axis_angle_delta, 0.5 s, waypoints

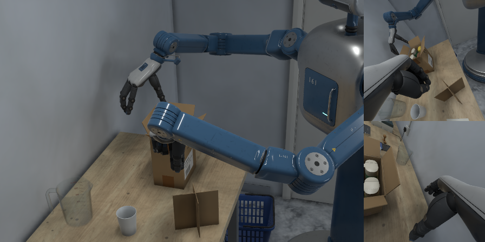R 681 -493 231, 0 0 -100, 100 0 0, 136, tips 21 -15 175, 30 148 177, 6 149 178, -18 150 173, -40 147 146. L 781 24 259, -2 0 -100, 42 91 -1, 0, tips 22 -61 175, 34 -74 178, 8 -74 177, -14 -61 80, -31 -59 73. Camera 1319 1247 1165, -37 -79 -48, -89 44 -5

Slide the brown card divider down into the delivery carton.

right position: 0.0 0.0 0.0; rotation: -0.87 -0.45 0.20 0.1
left position: -1.7 1.8 -6.8; rotation: -0.02 -0.08 1.00 5.7; gripper: 3.3; thumb: 0.0 2.2 0.2; index: 0.0 -2.0 0.0; middle: 0.0 -2.0 0.1; ring: 0.0 0.4 1.3; little: 0.1 0.3 1.2
